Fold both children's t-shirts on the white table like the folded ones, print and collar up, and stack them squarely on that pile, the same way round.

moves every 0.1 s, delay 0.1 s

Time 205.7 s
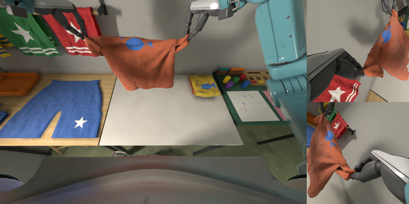C557 R531546362485597521445474579000t516537625i522551626m507551626e595553298 L428546362515597520445525421000t516463625i521448626m504452625e382549283 E500557

R500521500e500523504 L500521500e499524502
R500520500e501523504 L500520500e499523503
R500520500e501523504 L500520500e499524503
R500519500e501522504 L500520500e499524503
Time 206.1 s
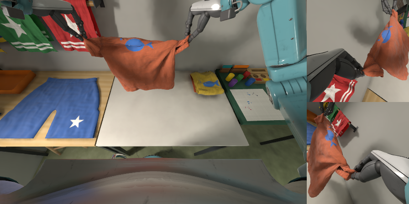C557 R532546359485597521445475579000t516537625i522551626m507551626e595554297 L428546359515597520445525421000t516463625i521448626m504452625e381550282 E500557

R500518499e501522504 L500519499e499523503
R500515499e500520505 L499514499e499521504
R500509499501500500500e500514506 L500509499e500516505
L500502499501500500500
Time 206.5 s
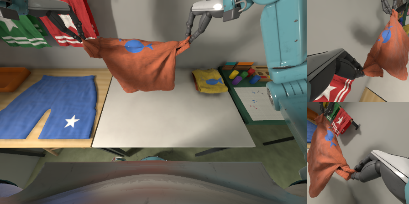C557 R532545356485597521445475579000t516537625i522551626m507551626e595554296 L428545356515597520445525420000t516463625i521448626m504452625e381551280 E500557

hold
R500499499
hold
hold
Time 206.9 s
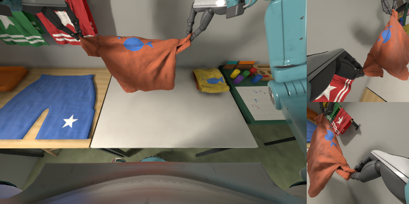C557 R531543355485596522445474579000t516537625i522551626m507551626e595553296 L428543355515597521445526421000t516463625i521448626m504452625e381551280 E500557

hold
hold
hold
hold
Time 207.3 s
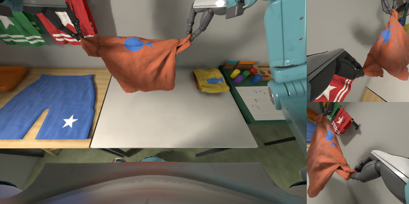C557 R531543355485597522445474579000t516537625i522551626m507551626e595553296 L428543355515597521445526421000t516463625i521448626m504452625e381551280 E500557

hold
hold
hold
hold
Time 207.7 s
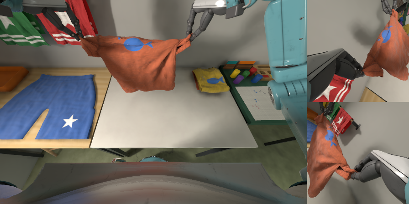C557 R531544355485597521445474579000t516537625i522551626m507551626e595553296 L428543355515597521445526421000t516463625i521448626m504452625e381551280 E500557

hold
hold
hold
hold
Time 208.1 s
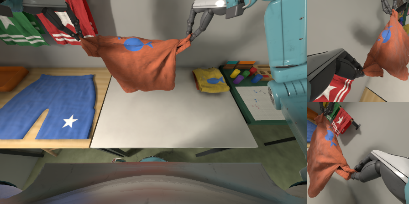C557 R531544355485597521445474579000t516537625i522551626m507551626e595553296 L428543355515597521445526421000t516463625i521448626m504452625e381551280 E500557

hold
hold
hold
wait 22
R502500507501500500500 L502500508
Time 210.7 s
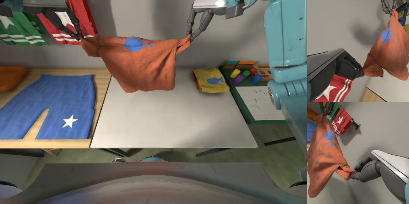C557 R531544355485597521445474579000t516537625i522551626m507551626e595553296 L428543355515597521445526421000t515463625i521448626m504452625e381551280 E500557

R505501516502500501500 L503500516501500499500
R506502522502501502500 L505500521503499498500
R506502524502501502500 L505501523503499498500
R506502525503501502500 L505500525503499499500
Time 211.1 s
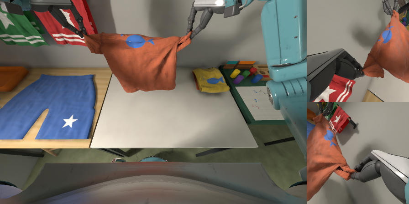C557 R533544362484596524446471579000t516537625i522551626m507551626e594554296 L429543362517596523446528421000t515463625i521449626m504452625e384551283 E500557

R507503528503501502500 L505499527503499498500
R508504530503501502500 L506500529504498498500
R508505531504501502500 L505501530504498498500
R508506532504501502500 L505500531504498498500
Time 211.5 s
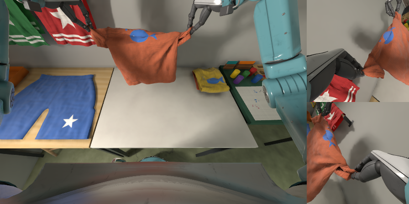C557 R536546374481594528448467579000t516537625i522551626m507551626e592553298 L431543374519594528448533421000t515463625i521449626m504452625e390550289 E500557

R508506533504501502500 L506500532504499498500
R508506533505501503500 L506500533504499498500
R508508532505502503500 L505500533504498498500
R507509531504502502500 L505501531505498497500
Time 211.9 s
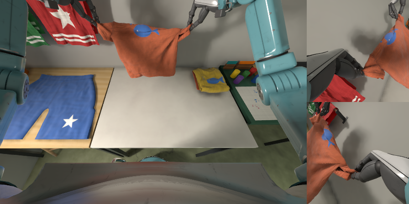C557 R539548389478592533450460577000t516537625i522551626m507551626e588553300 L434543388521592533451539422000t515463625i521449626m504452625e398548296 E500557

R507509530504502502500 L504503530505498497500
R506510528505501503500 L503505528505498497500
R506511527505501503500 L504508526505498498500
R506511524505502502500 L504509524505498498500
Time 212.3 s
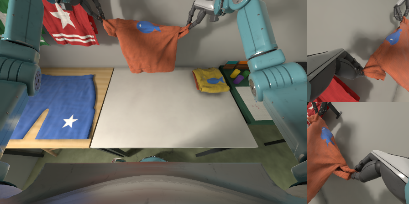C557 R542553402475589539453454575000t516537625i522551626m507551626e583552303 L436545401524589539454546424000t515463625i521448626m504452625e406545301 E500557

R505511522504502502500 L503509522504498498500
R504510519504501502500 L501510520503498498500
R502510518503501501500 L498511519502499498500
R500507512 L494509512
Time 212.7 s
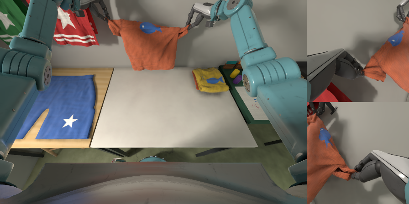C557 R544557411473585545456448573000t516537625i522551626m507551626e576549305 L438549411525585546457552426000t515463625i521448626m504452625e413543305 E500557

L495501504
hold
hold
hold
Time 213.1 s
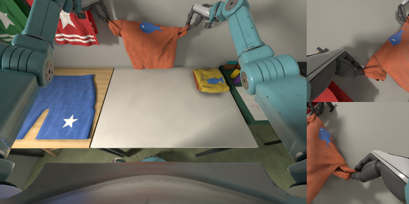C557 R544558413474585545457448573000t516537625i522551626m507551626e575548306 L437550412526585546458553426000t515463625i521448626m504452625e416540305 E500557

hold
hold
R500500499
L500499499
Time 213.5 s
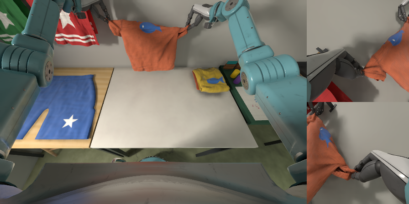C557 R544558413474585545457448573000t516537625i522551626m507551626e575548306 L437550412526585546458553426000t515463625i521448626m504452625e416540305 E500557

hold
hold
hold
hold
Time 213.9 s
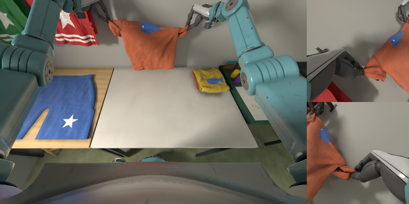C557 R544558413474585545457448573000t516537625i522551626m507551626e575548306 L437550412526585546458553426000t515463625i521448626m504452625e416540305 E500557

hold
hold
hold
hold
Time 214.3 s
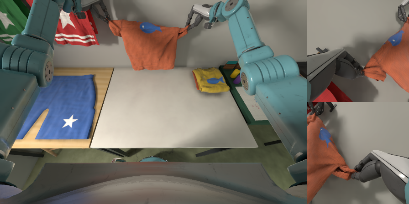C557 R544558413474585545457448573000t516537625i522551626m507551626e575548306 L437550412526585546458553426000t515463625i521448626m504452625e416540305 E500557

hold
R500507496 L499507496
R500515492 L499514492
R501520489499500500500 L498520489499500501500
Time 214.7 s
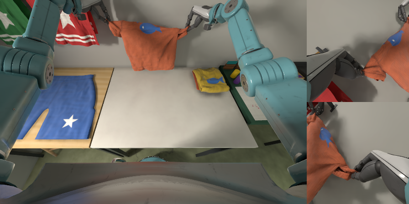C557 R544560412474585545457448573000t516537625i522551626m507551626e576549305 L437552411526585546458553426000t515463625i521449626m504452625e415542305 E500557

R501519486 L499519485498500501500
R500516481498500499500 L500517479497500501500
R500514475497499499500 L500515474497501501500
R500513472497498499500 L500515470497501501500
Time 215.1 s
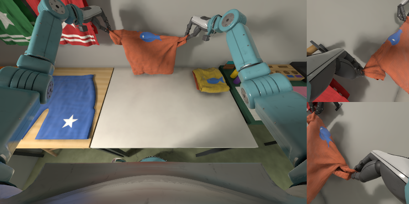C557 R544567404475586544456450575000t516537625i522551626m507551626e581559301 L437559404525587543457550425000t515463625i521449626m504452625e409553300 E500557

R500514471497499498500 L500516469497501502500
R500516472497499498500 L500517470497502502500e478517479
R499517474497499498500 L500518472497502502500
R500518476497499499500 L500520474497501501500
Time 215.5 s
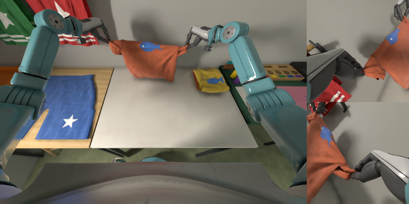C557 R544574392476589540454454576000t516537625i522551626m507551626e588568293 L437567391523589539454546424000t515463625i521449626m504452625e399562291 E500557

R500517478497499499500 L501520476497501501500
R500517481497499498500 L500519478497501502500
R500516483497499498500 L500518481497501502500
R499515485497499499500 L500517484
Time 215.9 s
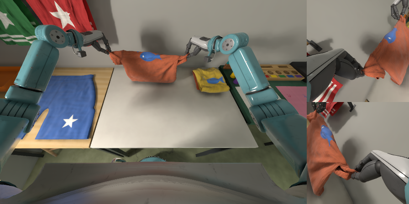C557 R544582383478591536452458577000t516537625i522551626m507551626e593573287 L437575380521591536452541422000t515463625i521449626m504452625e393568284 E500557

R500512488 L500514487498500501500
R500507494 L500508492
hold
R500500500
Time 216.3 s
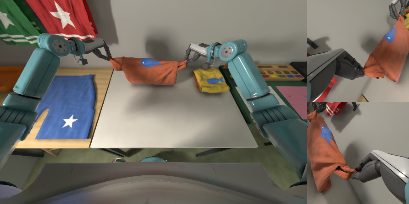C557 R544586379479592534451460578000t516537625i522551626m507551626e595576283 L437580375520592534452539422000t515463625i521449626m504452625e391571279 E500557

hold
L500500500
hold
hold
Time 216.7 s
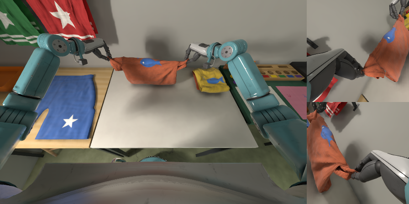C557 R544586379478592534451460578000t516537625i522551626m507551626e595576283 L437580376520592533452539422000t515463625i521449626m504452625e391571279 E500557

hold
R500500500
hold
hold
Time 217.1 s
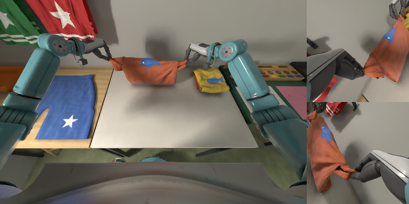C557 R544586379478592534451460578000t516537625i522551626m507551626e595576283 L437580376520592533452539422000t515463625i521449626m504452625e391571279 E500557

hold
R500504495499499499500 L500505495499501500500
R500509490498499499500 L500511489498501501500
R500512487498499498500 L499514485498501501500
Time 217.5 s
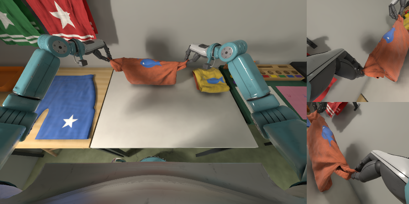C557 R544587377479592533450461578000t516537625i522551626m507551626e595576283 L437582374520592532451538421000t515463625i521449626m504452625e391571278 E500557

R501513486497499498500e508502491 L500515484498501501500
R501515484497499498500e509502489 L500517483498501502500
R501516483497499498500 L500518481497502502500
R500517482497498498500 L500520479497502502500
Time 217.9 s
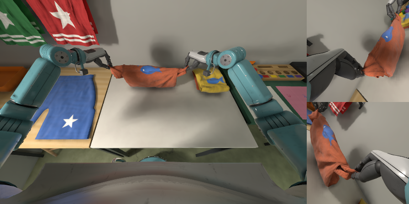C557 R544593371481594529449465578000t516537625i522551626m507551626e598578279 L437589367518594529449535421000t515463625i521449626m504452625e388574273 E500557

R500518481497498498500 L500521478497502502500
R500520480497498498500 L500522478497502502500
R500521479496498498500 L500522477496502502500
R500521478496498498500 L501524476496502502500
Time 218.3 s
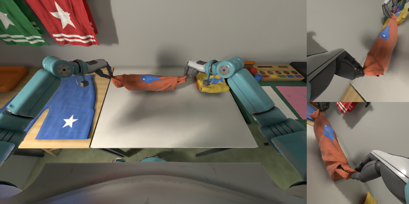C557 R544602362483596524445470578000t516537625i522551626m507551626e601580273 L437598357517595525446530421000t515463625i521449626m504452625e384576266 E500557

R500521478496498497500 L500524475496502502500
R500522478496497497500 L500524475496502502500
R500522478496497497500 L500524476496503503500
R500522478496498497500 L501525477496503503500
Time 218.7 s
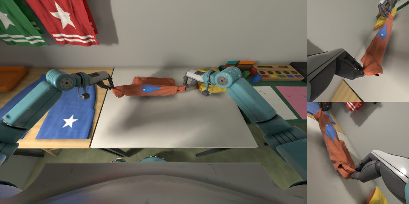C557 R545611353486597518442477578000t516537625i522551626m507551626e604582267 L437608346514597519443524421000t515463625i521449626m504452625e381577258 E500557

R500521479497498498500 L500524477497503503500
R500520480497497498500 L500522476497503503500
R500519480496497497500 L500520477496502502500
R499517480496497497500 L500519478496502502500
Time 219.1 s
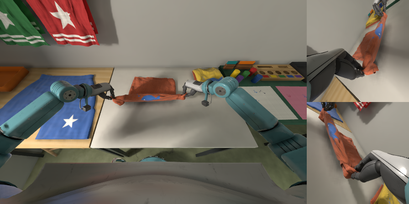C557 R545620343489599513438483577000t516537625i522551626m507551626e606584261 L437618336511598514439517423000t515463625i521449626m504453625e379577252 E500557

R500515481497497498500 L500518479497503503500
R501513483497498498500 L500515480497503503500
R500512483497498498500 L500513482497503502500
R499511485498498498500 L500512484498502502500
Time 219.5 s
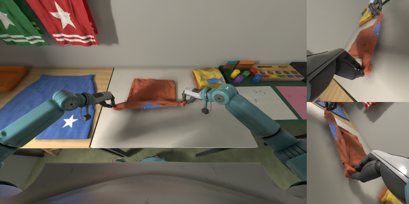C557 R545626335492599508435489575000t516537625i522551626m507551626e608584257 L437626327508599509435512424000t515463625i521449626m504453625e377576247 E500557

R500509487498498498500 L501510486498502502500
R500505493 L500506491
R500502498499499499500
R500500500
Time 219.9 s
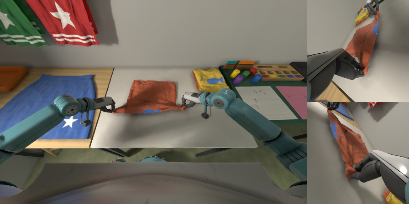C557 R545630331494600506433492574000t516537625i522551626m507551626e609584255 L437629322506600506434509426000t515463625i521449626m504453625e376576244 E500557

hold
hold
hold
L500500500
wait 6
R500503500t503534483i497477488m498488493 L500503500t504464483i498522489m501510495
R500506500t501518492i499494497m498499497 L500507500t502481492i499507496m500498499
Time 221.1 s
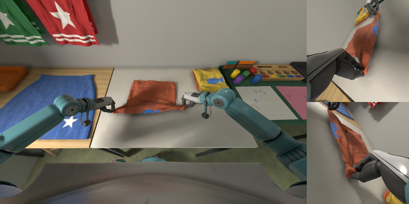C557 R545629331495600506433492574000t516537625i522551626m506551626e609584255 L438629322506600506434509426000t515463625i521449626m504453625e376576244 E500557

R500507498t500494498i500514501m499511498 L500508498t500506499i500486501m500482501
R500505496t500481500i500522500m500524500 L500506496t500519500i500480500m500477501
R500503495t500478500i499522499m501523500 L500503495t500522499i500480499m501480500
R500502496t500484501m500515501 L500502495t500516500i500485499m501486500
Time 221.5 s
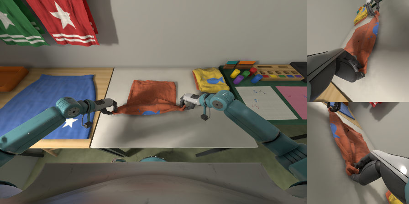C557 R545632330495600506433492574022t515528624i522566626m504565625e609585254 L437632321506600506434509426022t515471625i521435626m504435626e376577243 E500557

R500501497t500495500i500505499m500505500 Lt500505499i500494499
R500499499 L500499499m500497500
R500498500i500499500 L500497500
R500496500 L500497500
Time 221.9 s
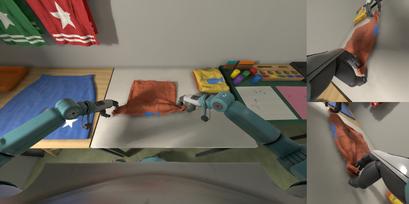C557 R545632329495600506433492574041t515519624i521575625m504575625e609585253 L437632320506600506434509426041t515481624i521425625m505425625e376576242 E500557

R500495500 L500495501
R500493500 L500493500
R500490500 L500489500
R500486500 L500486500
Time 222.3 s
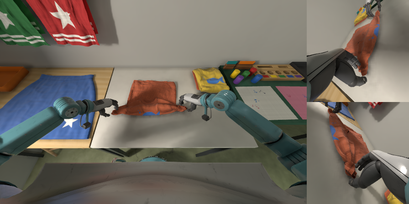C557 R545629329495600506433492574041t515519624i521574625m504575625e610584253 L437630320506600506433508426040t515481624i521425625m504426625e375575243 E500557

R500483500 L500483500
R500482500 L500482500
R500488500 L500488500
hold
